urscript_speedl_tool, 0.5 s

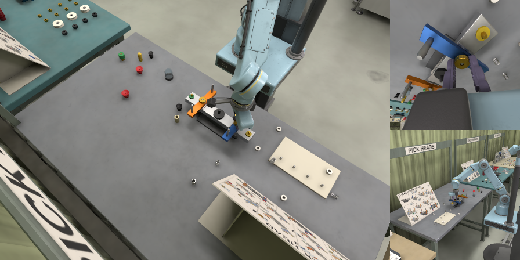R 146 686 445, 0 100 1, 17 1 -98, 24. Base. Camera 775, 1 86 50, 100 -1 0

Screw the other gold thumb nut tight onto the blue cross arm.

speedl(in_tool([0.011, 0.003, 0.000, 0.01, 0.01, 1.08]), a=5)
rq_move(255)
set_base([0.000, 0.000, 0.000])
